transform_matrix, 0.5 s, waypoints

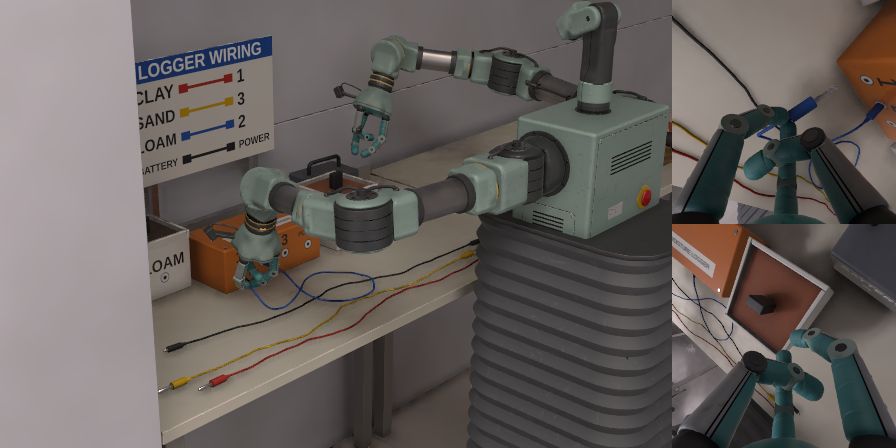R 633 13 1049, 0 47 -88, 0 -88 -47, 24, tips 0 28 102, 14 8 147, -14 8 147. L 442 525 933, 34 -10 -94, 90 -24 35, 14, tips 0 -28 100, 8 1 144, -8 1 144. Base. Camera -1030 1785 1821, 65 -66 -37, -71 -70 0
right matrix: 1.000 -0.003 0.001 0.633 -0.003 -0.884 0.467 0.013 0.000 -0.467 -0.884 1.049; gripper: 0.024; thumb: 0.000 0.028 0.102; index: 0.014 0.008 0.147; middle: -0.014 0.008 0.147
left matrix: 0.256 0.905 0.340 0.442 0.967 -0.237 -0.097 0.525 -0.007 0.353 -0.935 0.933; gripper: 0.014; thumb: 0.000 -0.028 0.100; index: 0.008 0.001 0.144; middle: -0.008 0.001 0.144
base: 0.000 0.000 0.000

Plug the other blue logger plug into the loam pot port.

right matrix: 1.000 -0.003 0.000 0.634 -0.003 -0.884 0.468 0.013 -0.001 -0.468 -0.884 1.048; gripper: 0.023; index: 0.013 0.008 0.147
left matrix: -0.002 0.935 0.356 0.565 1.000 0.004 -0.004 0.579 -0.005 0.356 -0.935 0.900; gripper: 0.000; index: -0.002 0.003 0.138; middle: 0.002 0.002 0.138
